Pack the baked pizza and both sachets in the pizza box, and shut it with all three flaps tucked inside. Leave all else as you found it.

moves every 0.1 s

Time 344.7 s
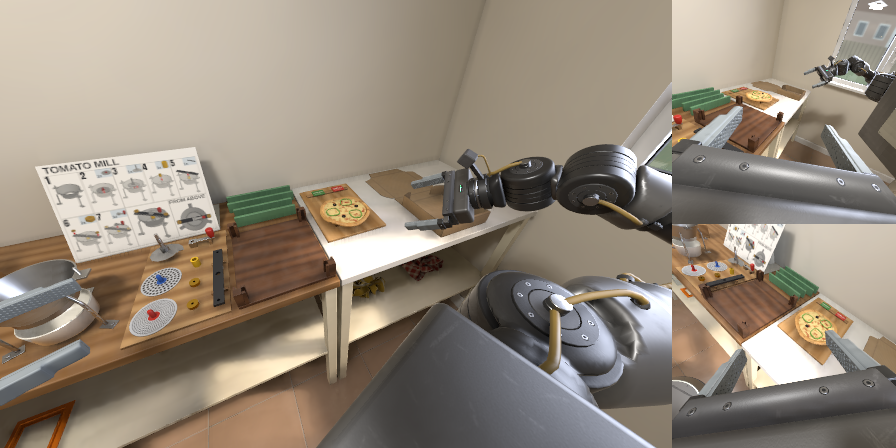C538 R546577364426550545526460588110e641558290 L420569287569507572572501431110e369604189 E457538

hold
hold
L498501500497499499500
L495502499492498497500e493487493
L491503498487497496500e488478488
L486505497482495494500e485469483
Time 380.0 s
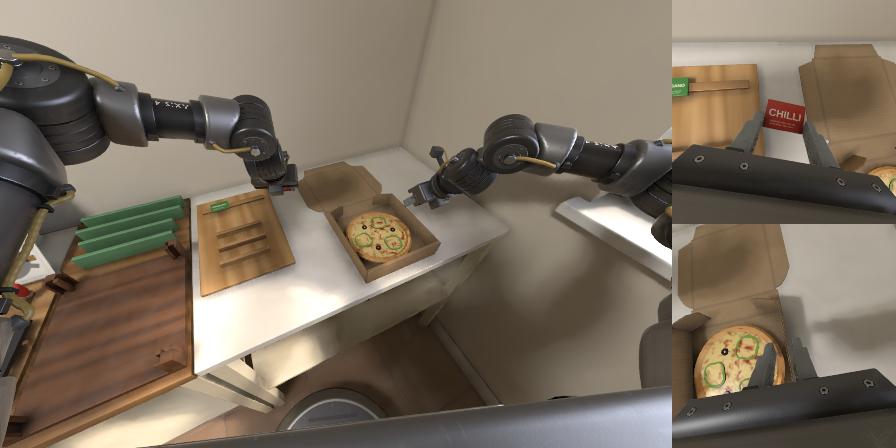C547 R556612376475582552590500543024e628548313 L463607383493580559600501510054e418525315 E495547

L560503481499516500500e528497504
L561502481499516500500e529497503
L560502481499516500500
L559502481499517500500
L559502481498517500500
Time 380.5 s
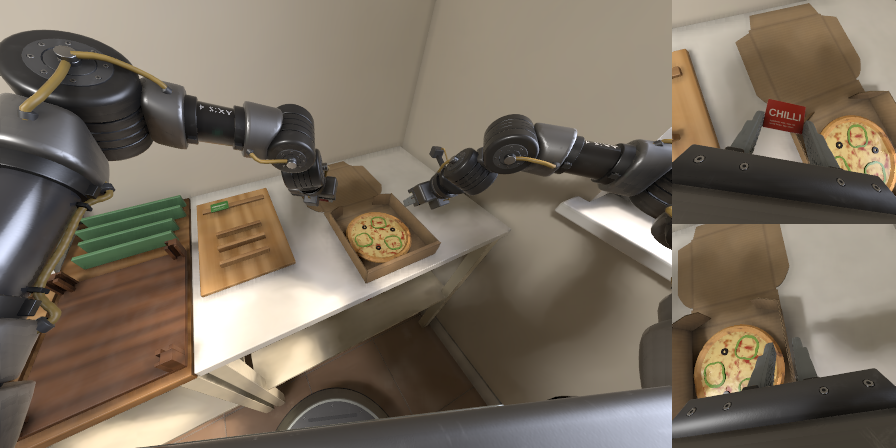C547 R556612376475582552590500543024e628548313 L492608374509581557598501482054e432525317 E495547

L559501481498516500500
L559502481499516500500
L559502480499516499500e533503499
L557504480499516500500e533504498
L552511482499515500500e532508498
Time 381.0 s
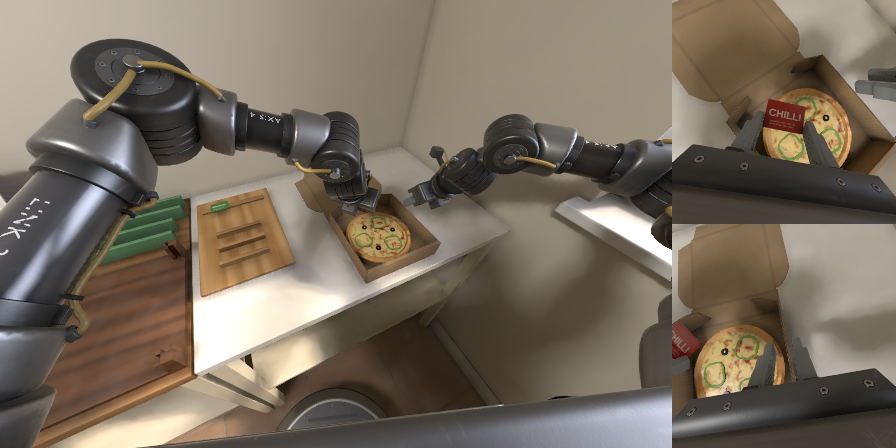C547 R556612376475582552590500543024e628548313 L521609365523583551590501457054e448526317 E495547

L546521484499513500500
L533531489500510499500
L521538493500506499500
L509539497
L503535499500501500511
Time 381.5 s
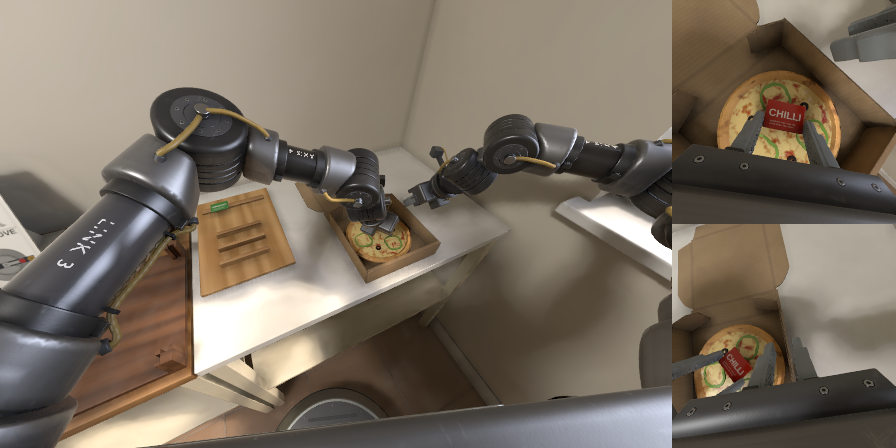C547 R556612376475582552590500543024e628548313 L533625361530583547584500446054e458538318 E495547

L500522499
L500509499
hold
hold
hold
hold
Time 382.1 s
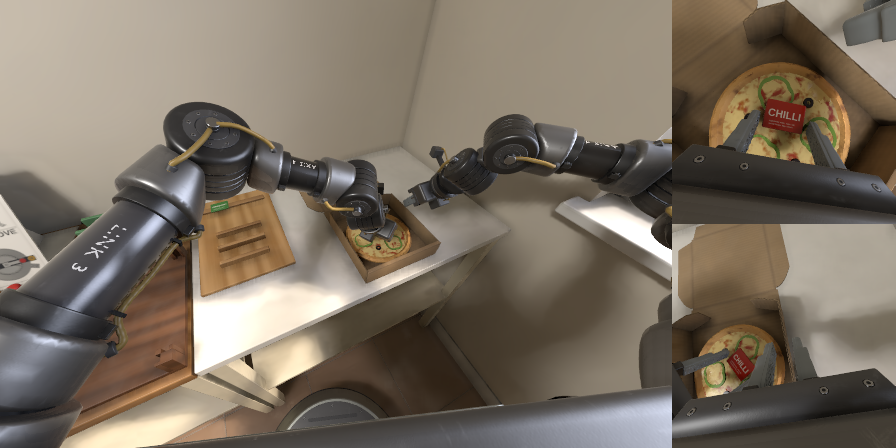C547 R556612376475582552590500543024e628548313 L533629361530583547584500446065e459542318 E495547

hold
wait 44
L499484500
L497468501500499500500
L488453502500497500500
L476453502500495500500e480462495
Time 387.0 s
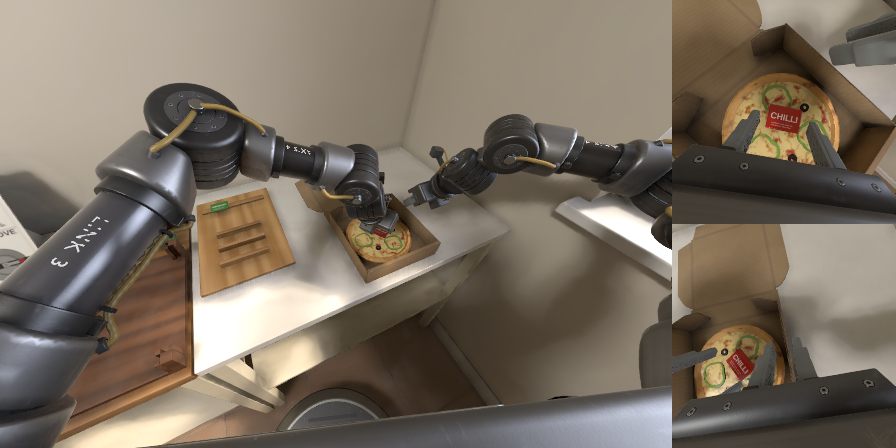C547 R556612376475582552590500543024e628548313 L532619361529583548585500447065e457535318 E495547

L460462506501491500500
L447476508501488500500
L439488509501486500500
L437493510501485500500
L437496509500485500500
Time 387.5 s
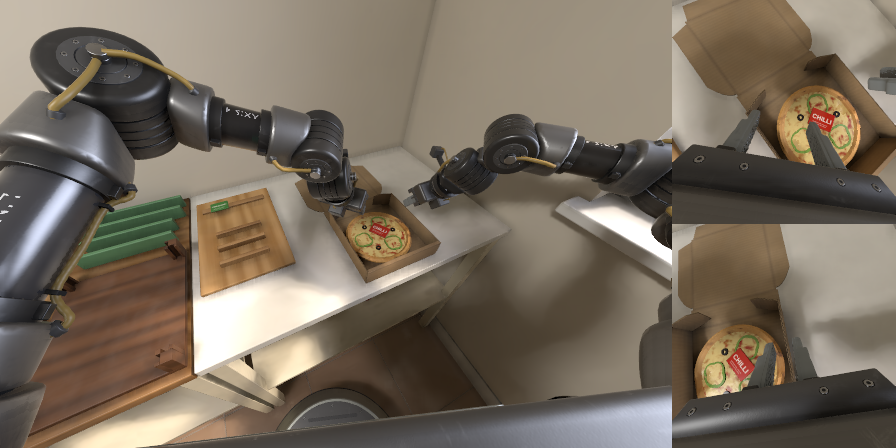C547 R556612376475582552590500543024e628548313 L507607364520582554594501465065e439524317 E495547

L438496509501485500500e461491496
L436496509501485500500
L436496508501485500500
L437496508500485500500
L437496508501485500503
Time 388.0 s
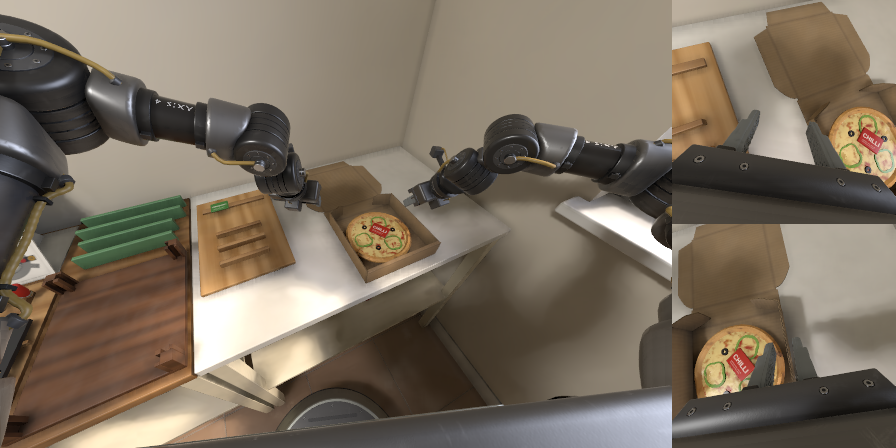C547 R556612376475582552590500543024e628548313 L477605368506581558599500489065e420521314 E495547

L437496509501485500500e465496490
L437496508501485500500e466495488
L437495508501485501500
L437496507501486501500
L437496508501486500500
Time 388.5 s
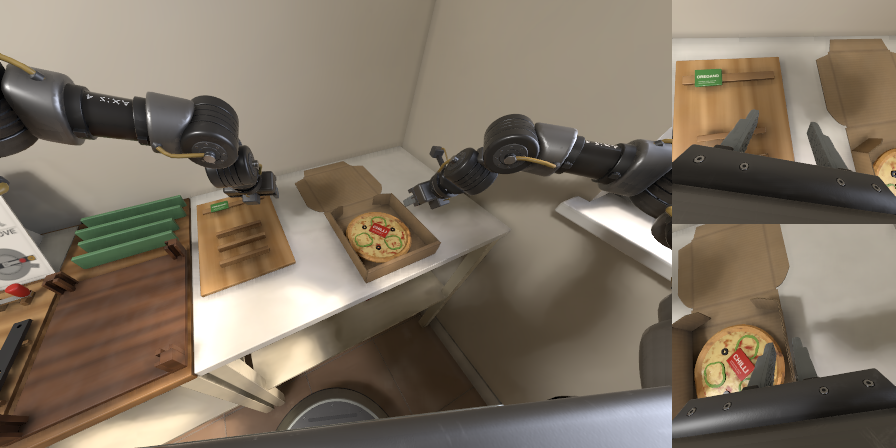C547 R556612376475582552590500543024e628548313 L446603372491580559599501514068e403520308 E495547

L436496508501485500500
L437497508501485500500e472501486
L439499507501485500500e475502487
L444509509501487500500e478509491
L452520509501489501500
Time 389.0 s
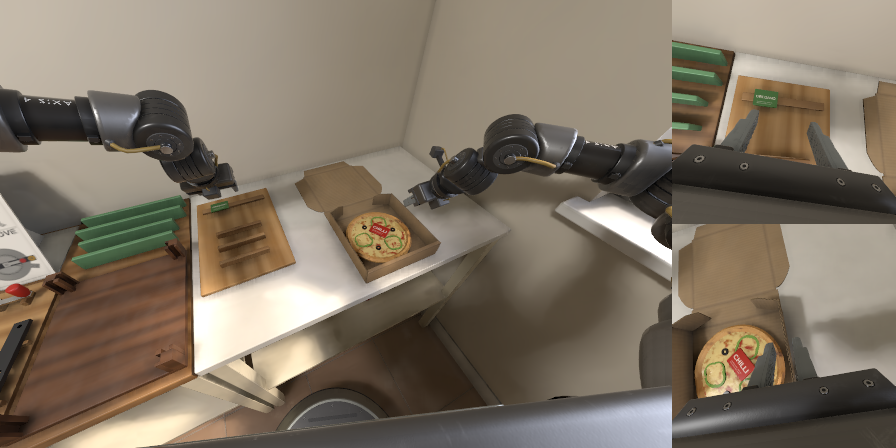C547 R556612376475582552590500543024e628548313 L417603375478579557593500537068e389522302 E495547

L467531510500493501500
L482534509
L494524506500499500500
hold
L501500499501500500500
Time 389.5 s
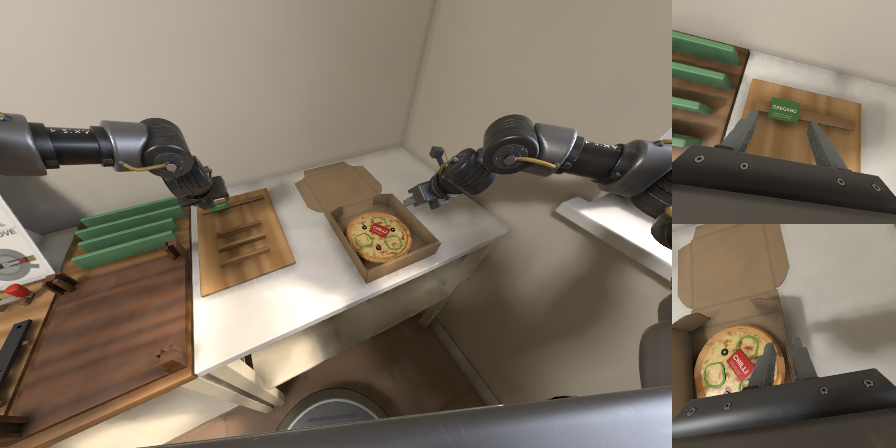C547 R556612376475582552590500543024e628548313 L407615378474579555590500543068e386531303 E495547

hold
hold
L498508504
L497515508500500500497
L496521509
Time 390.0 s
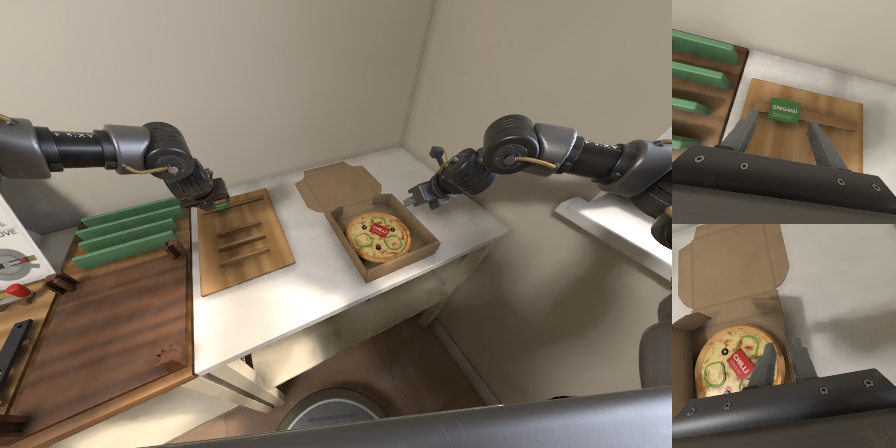C547 R556612376475582552590500543024e628548313 L407618380474579555590500543068e386533304 E495547

L496521509
L496521509501500500497
L497519509
L498513506
hold
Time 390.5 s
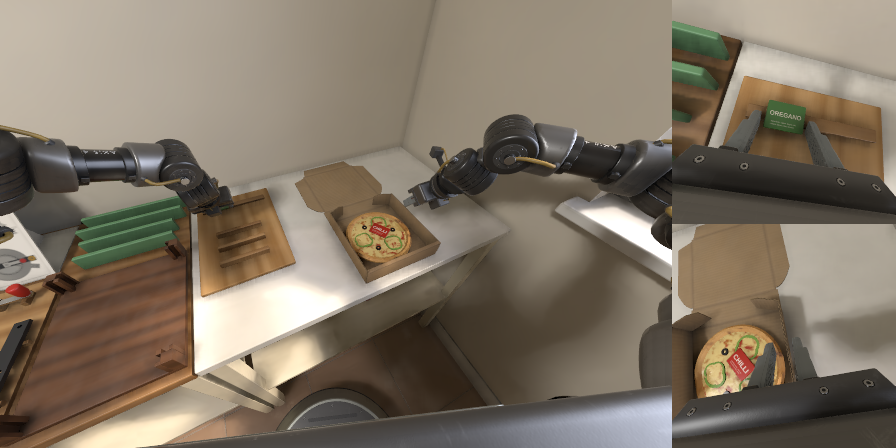C547 R556612376475582552590500543024e628548313 L405627384473579556590500543062e388540306 E495547

hold
L500500499500500500497
hold
L500500500500500500497
hold
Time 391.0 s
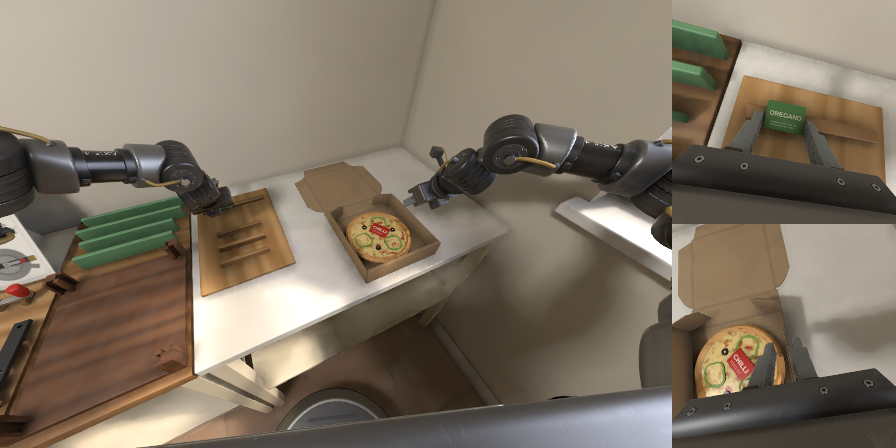C547 R556612376475582552590500543024e628548313 L405627384473579556590500543056e388540306 E495547

L500499500500500500497
hold
L500498499
L501488499
L501476498
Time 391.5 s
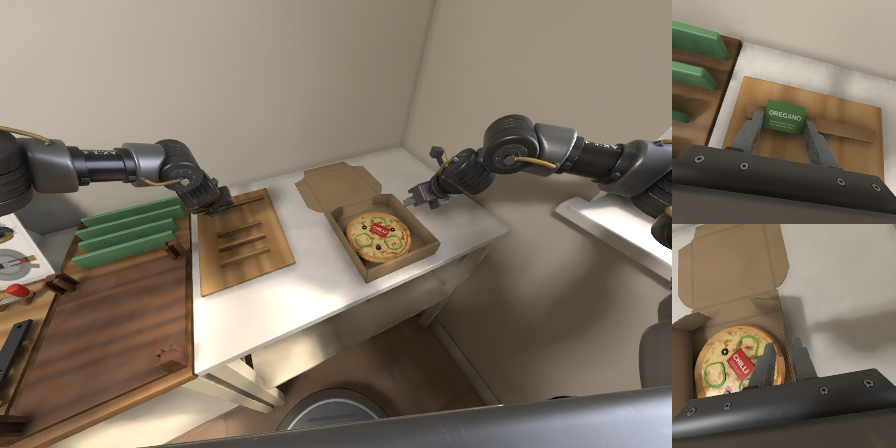C547 R556612376475582552590500543024e628548313 L405626384473579556590500543054e387539306 E495547

L502467497
L501468496
L501478498
hold
hold
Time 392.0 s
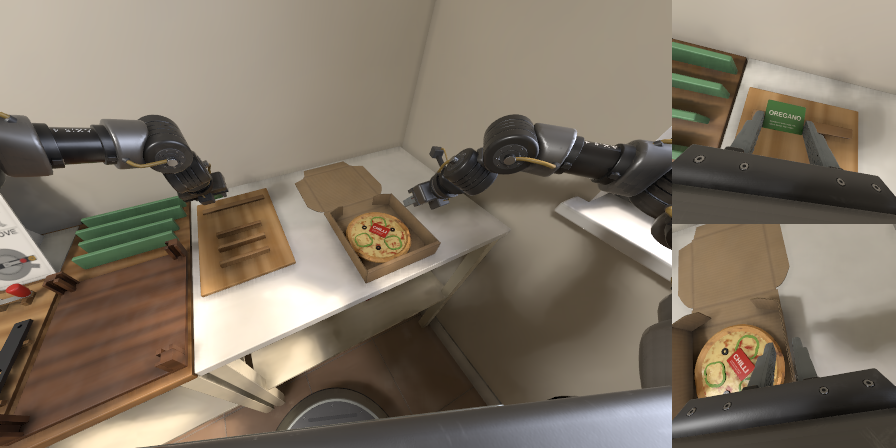C547 R556612376475582552590500543024e628548313 L405614383474579556590500543054e386532304 E495547

hold
hold
L505488498500502500500
L513478496500504500500
L531475492499508500500
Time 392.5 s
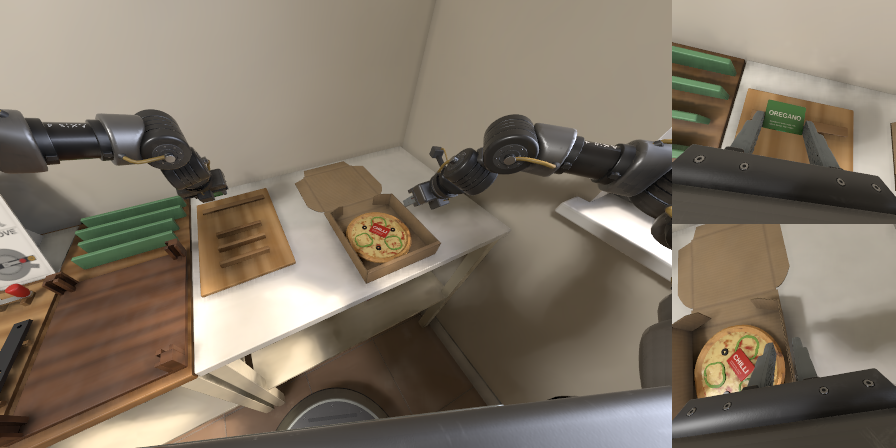C547 R556612376475582552590500543024e628548313 L407610382475579557591500541054e387530303 E495547

L547483487499511500500
L557492485499514500500
L559498484499514500500e521491509
L560502484498515500500e524492510
L560502483498515500500e526494511
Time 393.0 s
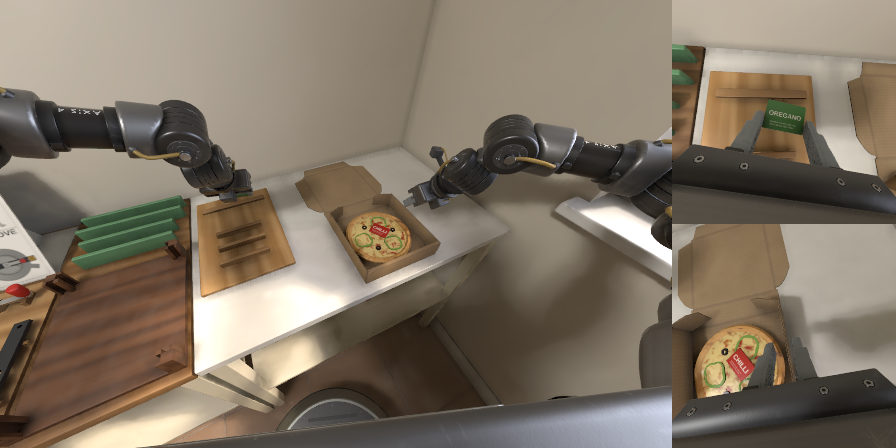C547 R556612376475582552590500543024e628548313 L433606376487580559598501521054e395525306 E495547

L560502483499515500500e526497511
L559501483499515500500e527497511
L559502483499515500500e529498511
L560502483498515500500e531497510
L561502483499515500500
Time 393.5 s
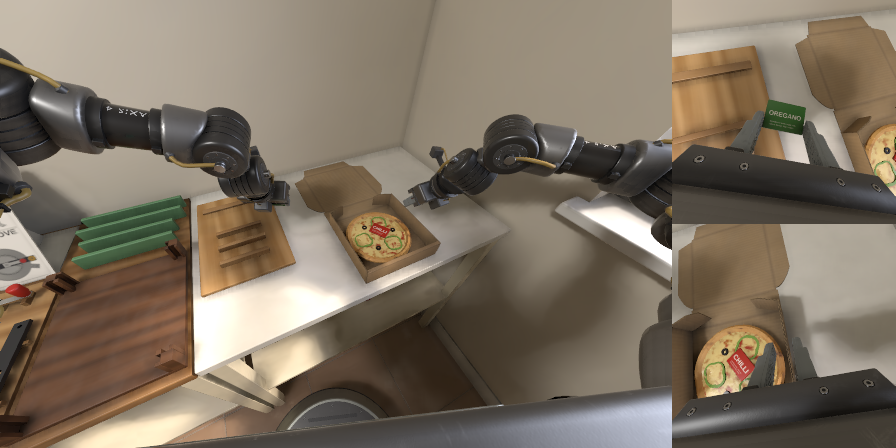C547 R556612376475582552590500543024e628548313 L462607368502581559600501496054e409523312 E495547

L560501483499515500500
L559501482499515500500
L559502482498515499500
L559502483499515499500e536501506
L559502483499514500500
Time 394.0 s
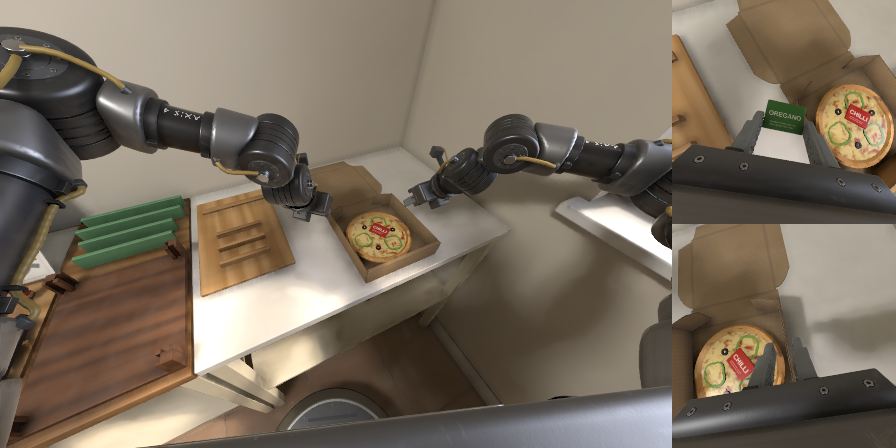C547 R556612376475582552590500543024e628548313 L491608360516582555596501471054e425524316 E495547

L559501482499515500500
L558503482499515500500
L553511484499513500500
L546521486499511500500
L533531489499508499500
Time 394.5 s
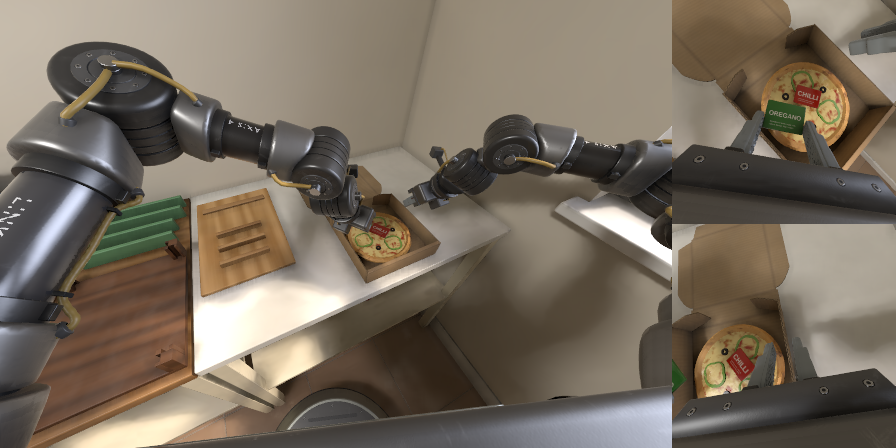C547 R556612376475582552590500543024e628548313 L518612352527583549587501450054e443528318 E495547

L521538493500506499500
L509539497e510528505
L502535499500501500510
L500521499
L500509499
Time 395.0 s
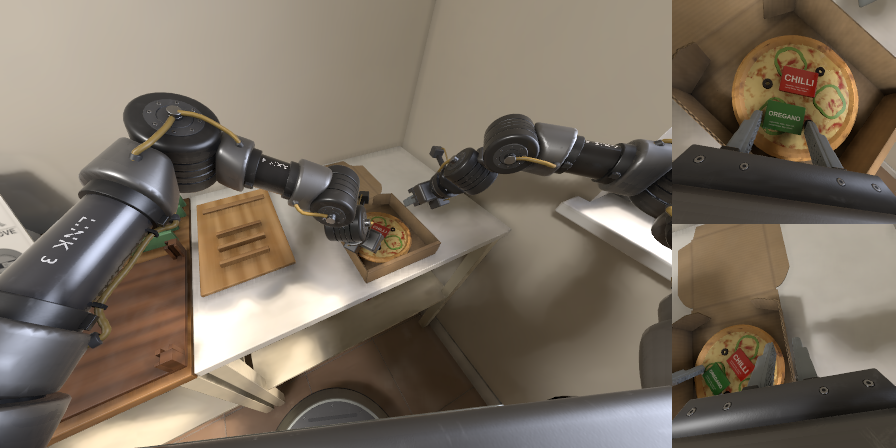C547 R556612376475582552590500543024e628548313 L523629350530583547584500446064e449540320 E495547

hold
hold
hold
hold
R500508500 L499486500
R500517500500501500500 L499471501500500499500
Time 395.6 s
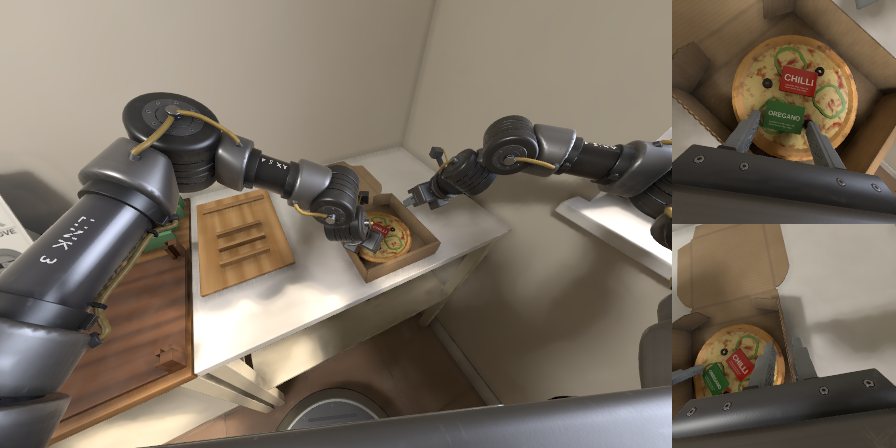C547 R556613376475582552590500543024e628548313 L523626351530583547584500446064e448539320 E495547

R500524499 L495456506499499497500
R500524499500500500497 L489452511498497494497
R500523500500500500500 L478459521496494489500
R500521500500500500496 L469473529494492484500e441499499
R499515500500500500496 L462487536492491481500
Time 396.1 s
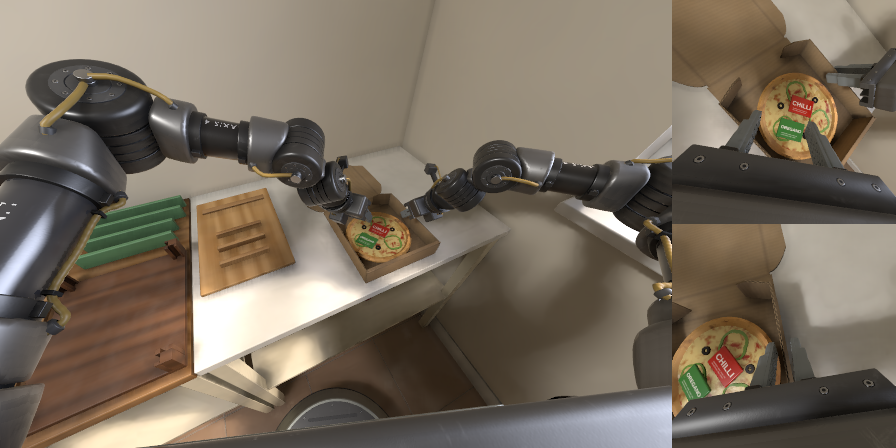C547 R556625376476582552590500543018e627555313 L514608359540580545587483454061e432531319 E495547

L460495539492491479495
R499501500500500500496 L460498539492490478500
R500499500 L460499539492490479500
R500499500500500500496 L460498539492490479500
L460499539492490479495
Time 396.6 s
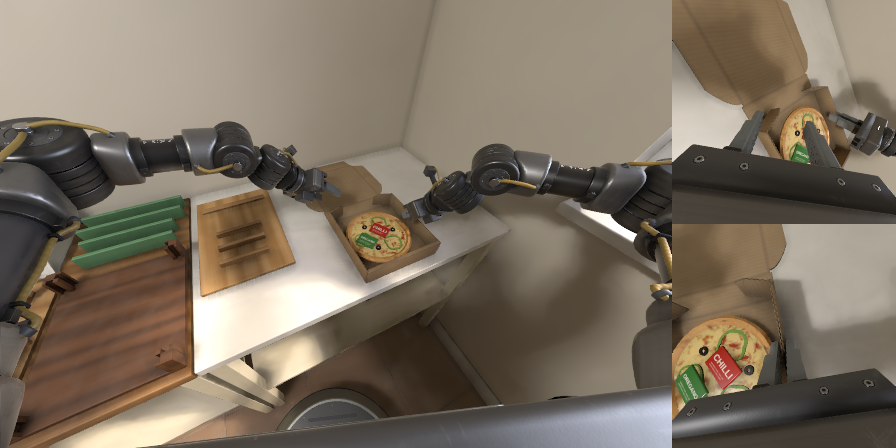C547 R556625376476582552590500543009e628556313 L495607378559568543581448472052e404545315 E495547

R500500500500500500497 L460499539492490479500
L460498539492490479497
R500500500500500500497 L460497540493490479500e481525490
R500499500 L460498539493489479500
R500497499502500501500 L462504538493490480500
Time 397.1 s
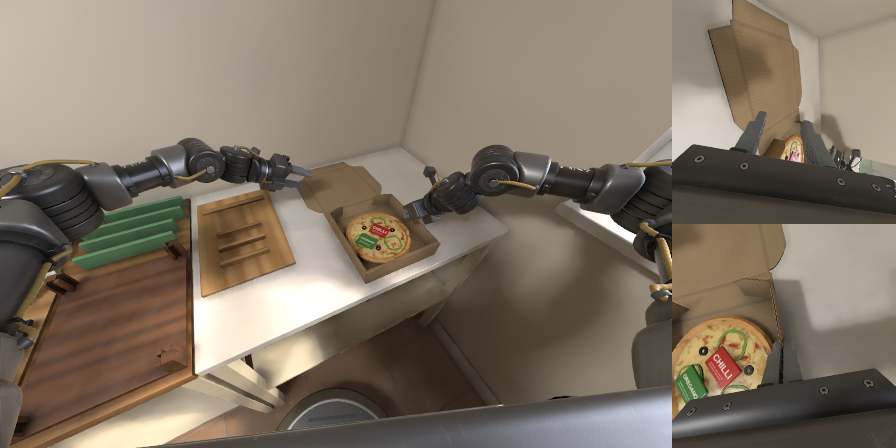C547 R556626376475582552590500543002e628557313 L475607397573550547560420493048e393558310 E495547

R501495499504500501505 L466511535493491482497
R501493498505500502500 L476523527495493486500
R501493498506500502500 L488531518497495491500
R501493498506501503500 L497537510
R501493498505500503500 L501532506
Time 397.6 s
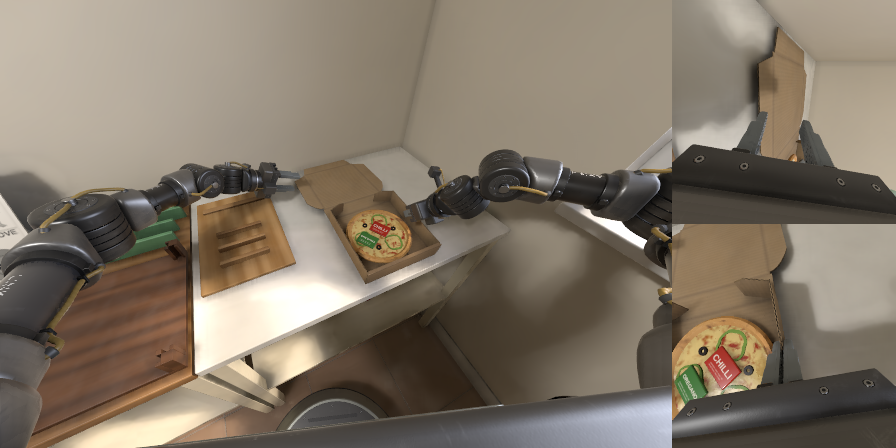C547 R556623375473577558591500542002e631557310 L466619407577540550545411503045e397573311 E495547

R501493498505500502500 L502522502
R501493498505500502500
hold
hold
hold
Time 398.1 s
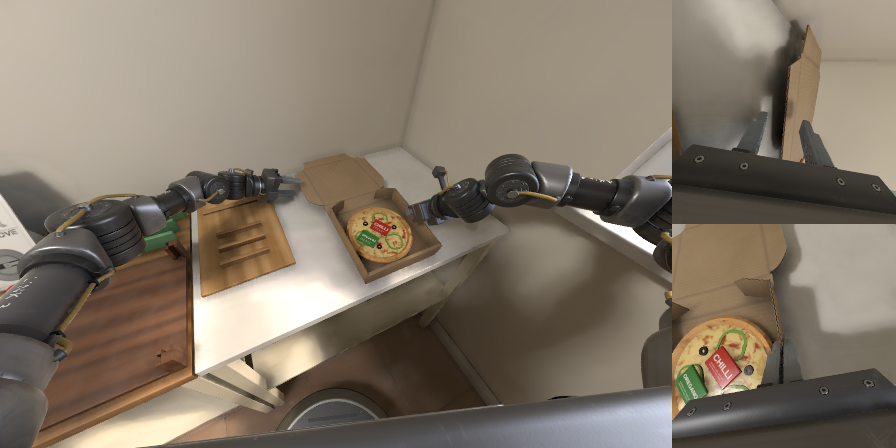C547 R557621374471574561591500542002e633558308 L467623408576541550545411503045e399576311 E495547

R499499500501500500500
hold
R500499500
hold
L500500500499500499500
L502499501494500497500
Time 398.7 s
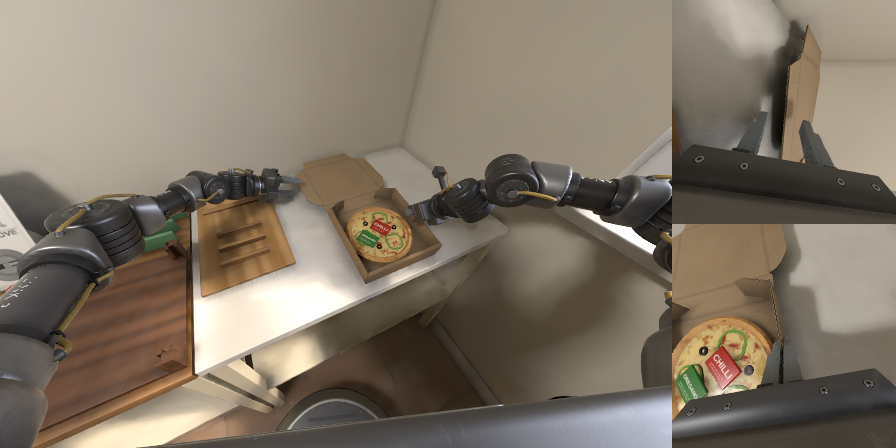C547 R557621374471574561591500542002e633558308 L467623408576540550545411503045e400576311 E495547

L505498503490500495500
L511496505488500495500
L515497507490500496496
L517498508494500497500
L516500507498500499496
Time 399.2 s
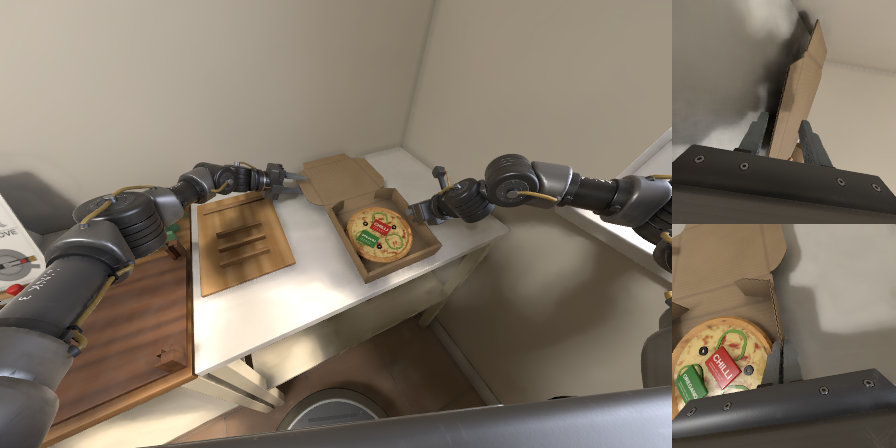C547 R557621374471574561591500542002e633558308 L472622410580542544538409517041e410575315 E495547

L511500504500500500496
hold
L500500500500499500496
L499500500
L499500500500500500496
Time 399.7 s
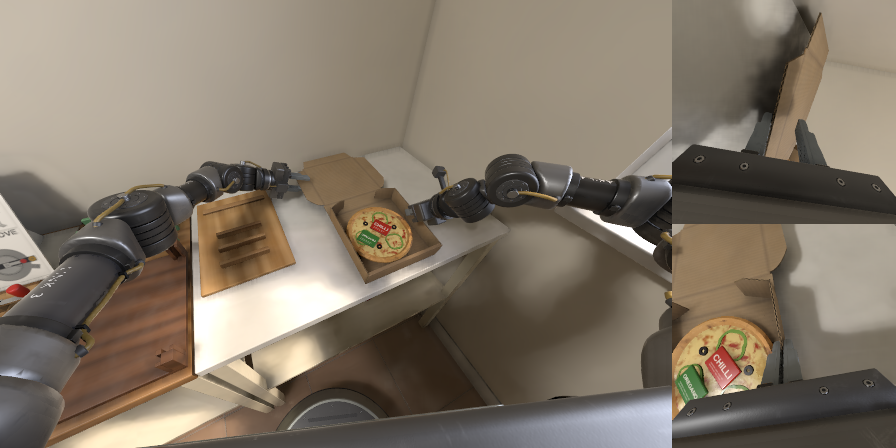C547 R557621374471574561591500542002e633558308 L475622411579542544538409517033e413575316 E495547

hold
L500500500500500500496
hold
L500500499500500500496
hold
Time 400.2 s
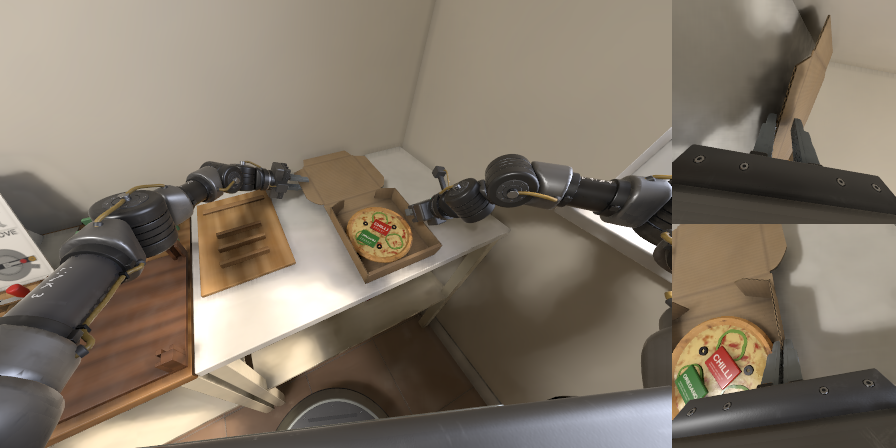C547 R557621374471574561591500542002e633558308 L474622411579542544538409517021e413575316 E495547

L500499500500500500496
L500499500
L500499500500500500496
hold
L500500500500500500496
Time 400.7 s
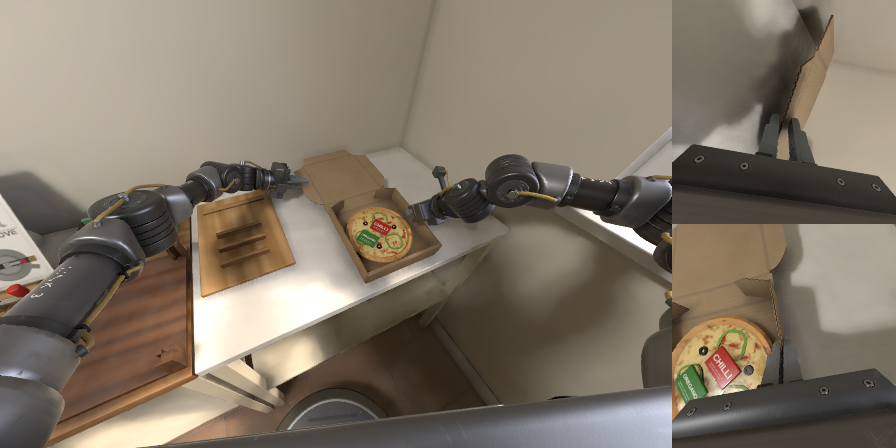C547 R557621374471573562591500542002e634558308 L474622411579542544538409517014e413575316 E495547

hold
L500500499500500500497
hold
L500500499500500500497
hold
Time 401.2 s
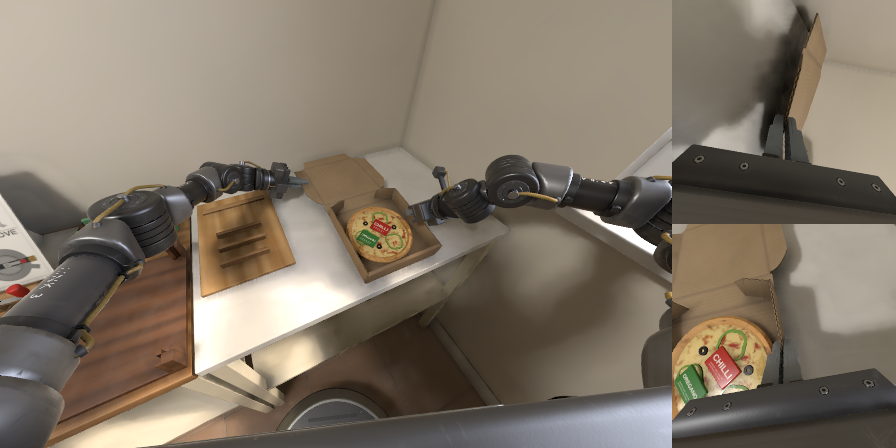C547 R557621374471573562591500542002e634558308 L474622411580541544538409517004e413575316 E495547

L500500500
L500499500499500501497
hold
L500500500
hold
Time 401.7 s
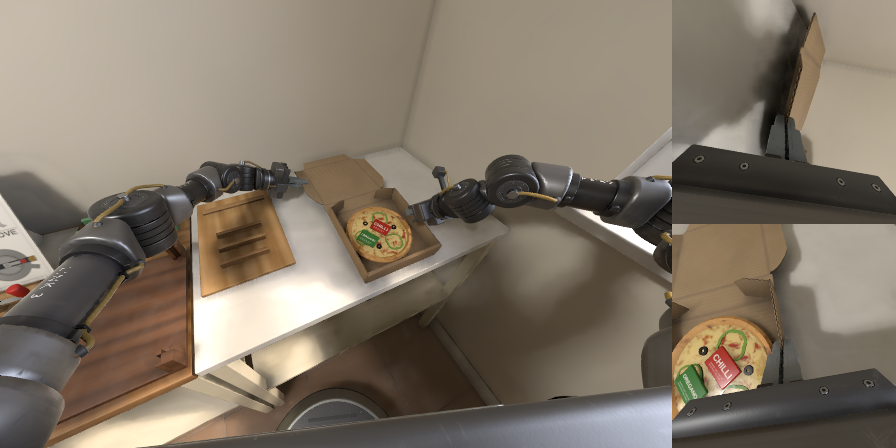C547 R557621374471573562591500542002e634558308 L474622411580542544538409517001e413575316 E495547

hold
L500500499500500501505
hold
R499501500499500499500 L500501500501500501500
R499504501497500499500 L500502500503500502500
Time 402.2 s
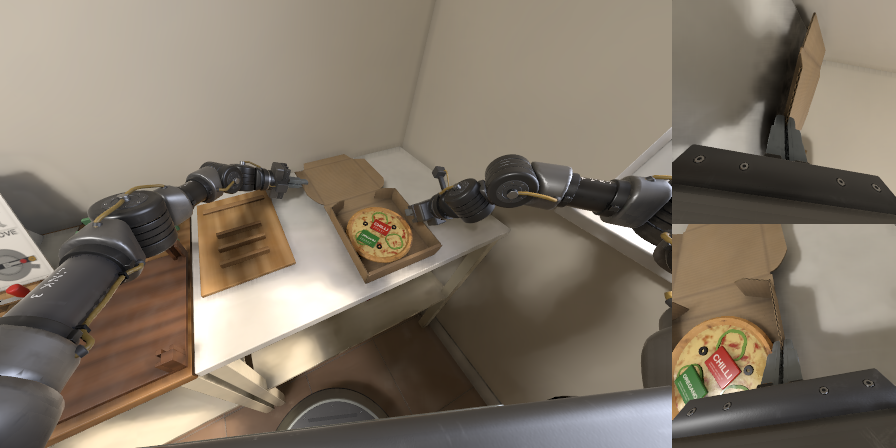C547 R557621374472574561591500542002e633558308 L474622411580541544538409517002e413575316 E495547

R499506502496500498500 L500503500504500503500
R499506502496500498500 L499503500504500503500
R499505501496500497500 L500503500504500502500
R499505501496500497500 L500503499504500502500
R499506501495500497500 L500503499504500503500
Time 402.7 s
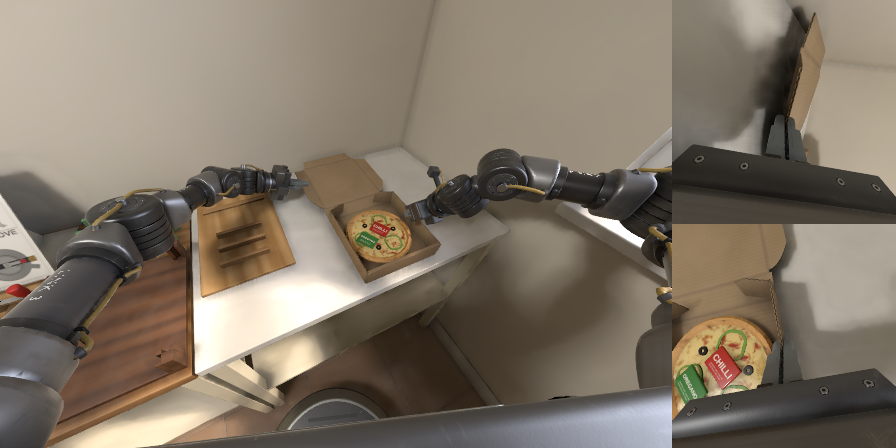C547 R556624375474579556591500543002e630557311 L474624412578541547541409510002e411577315 E495547

R499506501495500498524 L500502499504500503500
hold
R500501500
hold
hold
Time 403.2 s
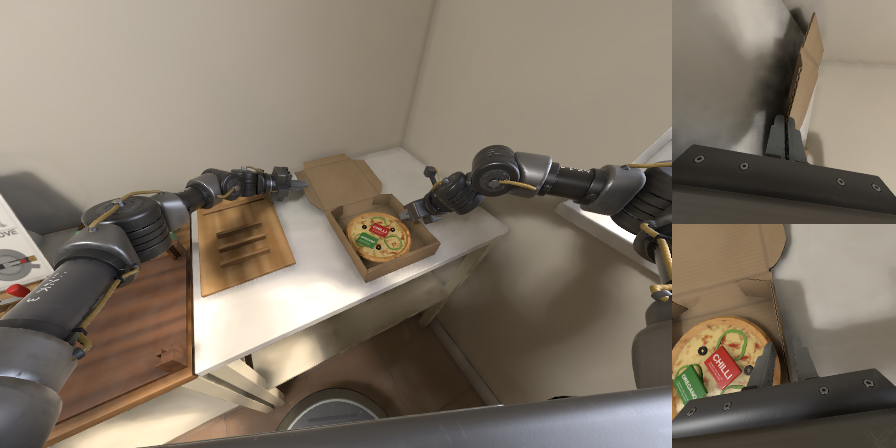C547 R556626376475582552590500543026e628557313 L474625411577541549543410507002e410577315 E495547

hold
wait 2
R500498500500500500509
R500486500
R498472501500500500529e497481504
R488463505498500499500e485471511
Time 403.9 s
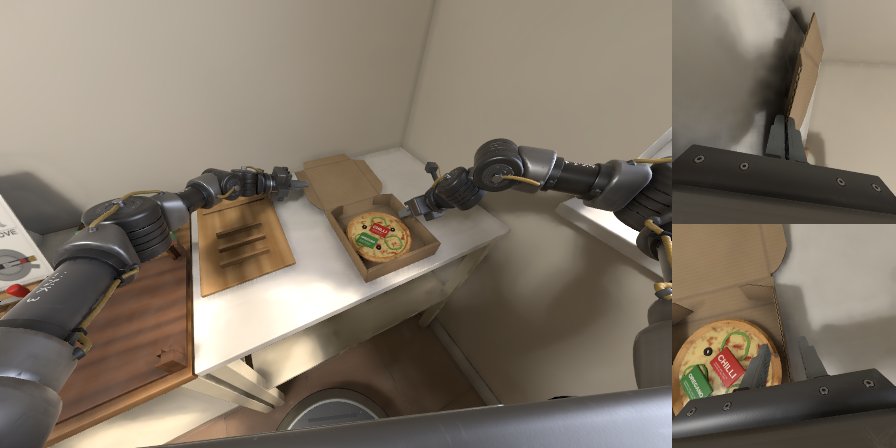C547 R556621376476582552591500542046e628554313 L474624411577541549543410507002e410577315 E495547

R475464511496500498525e470470521 L500500499
R462477518493500497500
R454491522492500496518
R450501523491500495500
R450502524491500496518
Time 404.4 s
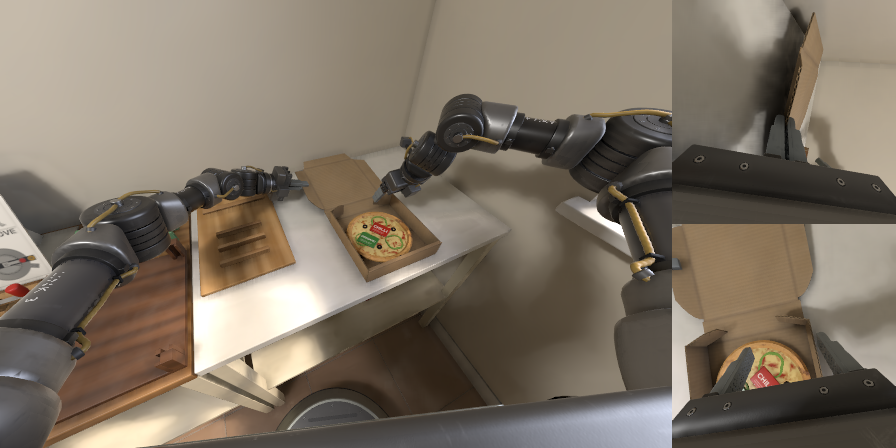C547 R539611384480588543590500543088e606543326 L475624411577541549543410507002e409577315 E495547

R450502524491500496500
R453505522492501496508
R461514518494500497500
R473526513496500498500
R487535507
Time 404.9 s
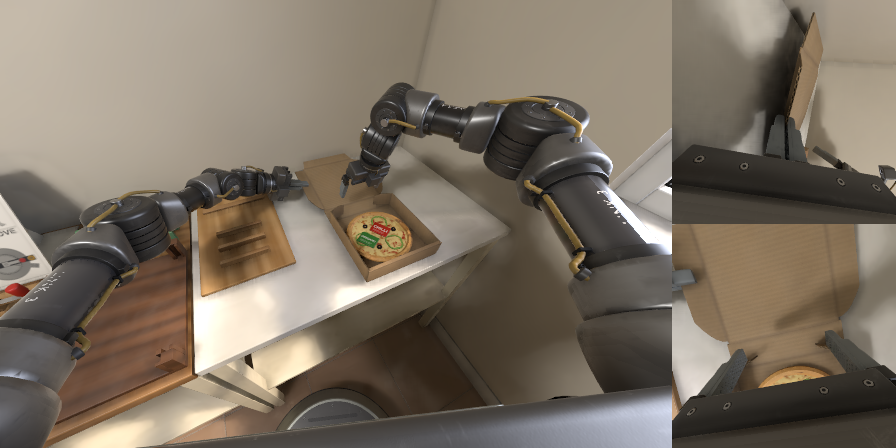C547 R518617393485594531590500543110e576544334 L475624411577540549543410507002e410577315 E495547

R496537502 L501500500
R503531495
R506521489
R508512484
R509506481
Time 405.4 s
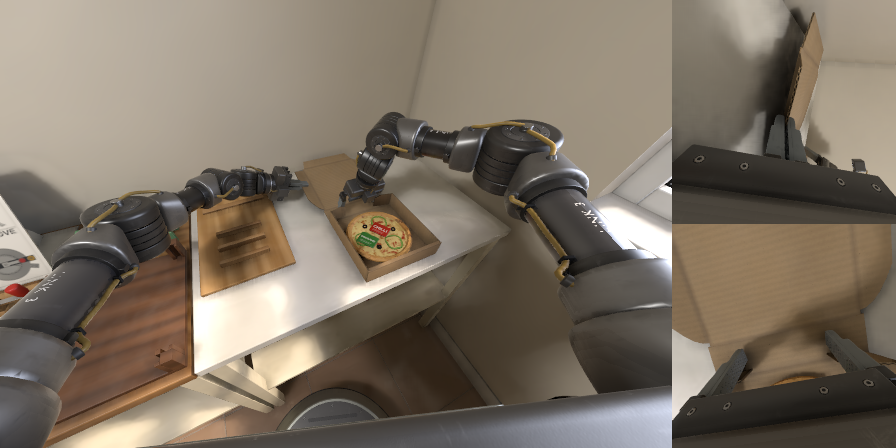C547 R518630390485594531590500543110e577552334 L474624411577541549543410507002e410577315 E495547

R510503479
R510502480
R508503484
R505505488
R503505492
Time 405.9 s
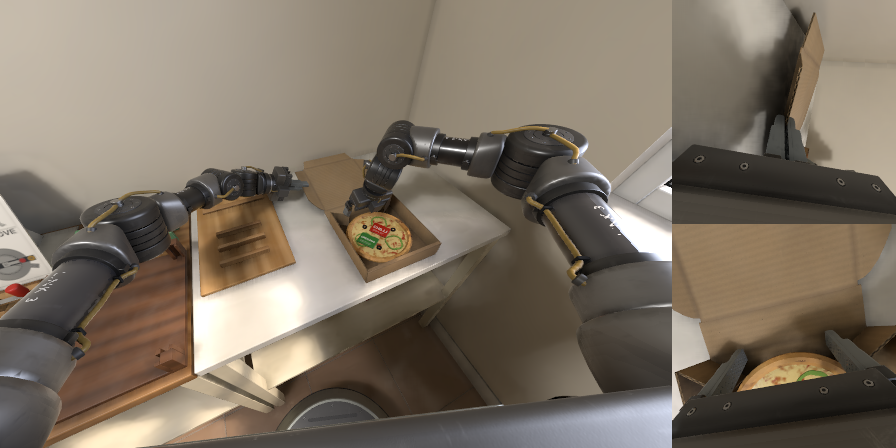C547 R522631383485594532591500542110e585553333 L475624411577541549543410507002e409577315 E495547

hold
R501502498499500499500
hold
hold
L501489499501500510500
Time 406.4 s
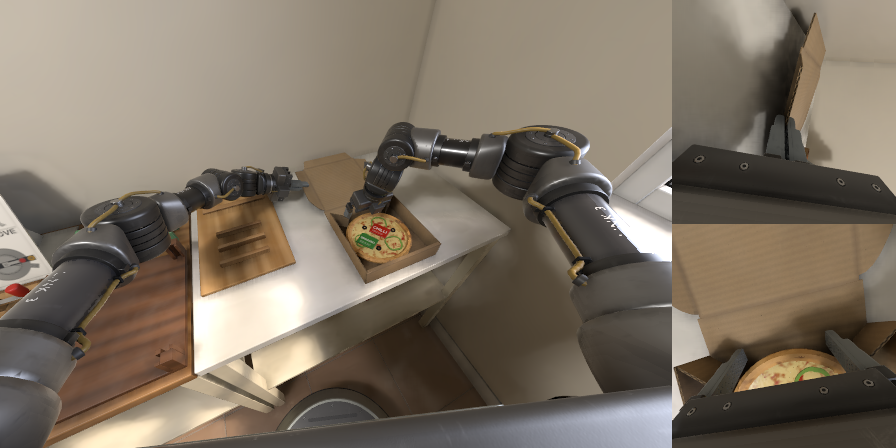C547 R523631382485594531591500542110e586553333 L475624411577541549543410506002e410577315 E495547

L504478496502501520500
L507468492502501528500
L508468488501500530500
R501502500 L510466485500498532500e518432507
L511468483499496531505
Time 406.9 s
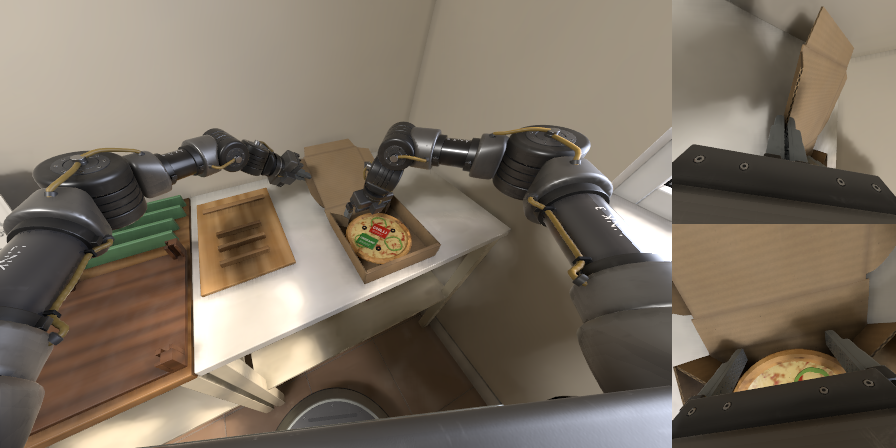C547 R523631381485594531591500542110e586553333 L478612408554566553576435504002e410554318 E495547

L512470481499493530500
L513473481498491528500
L514476480498488526500
L514478480498486524500
L515480478499484523500
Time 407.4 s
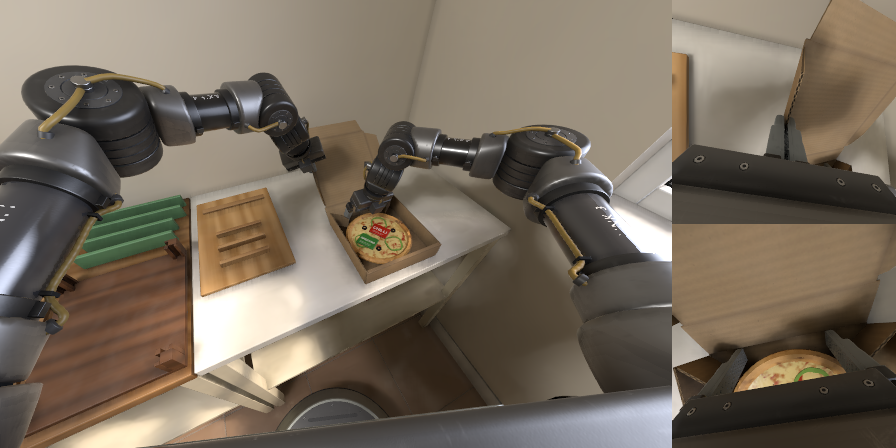C547 R523631381485594531591500542110e586553333 L483599399509581558595475520002e432531319 E495547

L516481477499483521500
L516484476499482519500
L515486476500483515500
L512490479499493506500e531491490
L507494483498505497500e487481497
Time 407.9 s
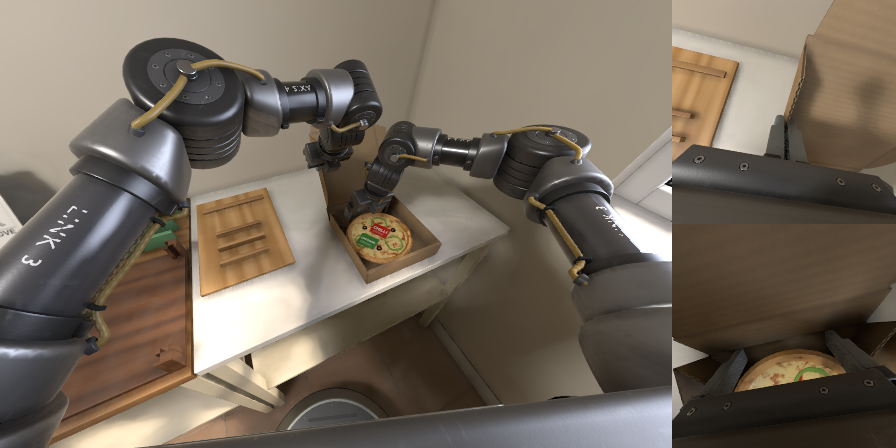C547 R522631381485594531590501543110e585553333 L489592389472577558591501542002e462525314 E495547

L502497485497516491500e453475502
L501498484497521489500e441482504
L502498485496523490500e439493504
L503498487495524492500
L501499490495526493500
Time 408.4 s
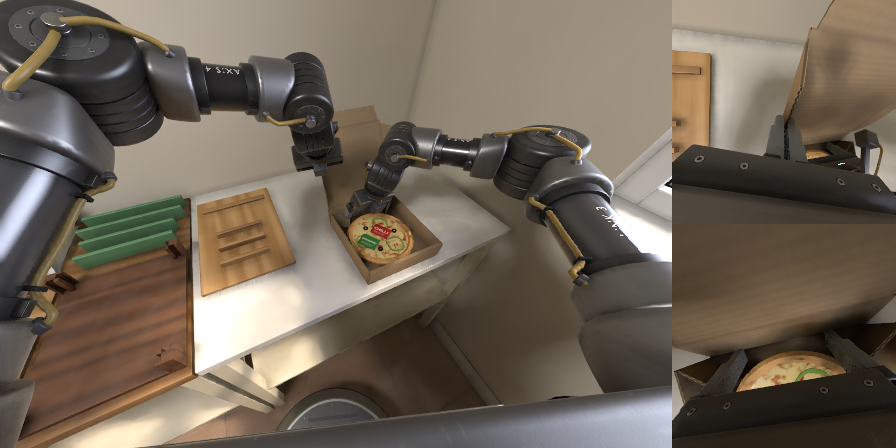C547 R523631381485594531590501543110e586553333 L491591383503580560598487513003e436519315 E495547

L499500493495528494500
L497501495495529494500
L497501497496529495500
L497501498497526496500
R499500500 L498501499498521498500
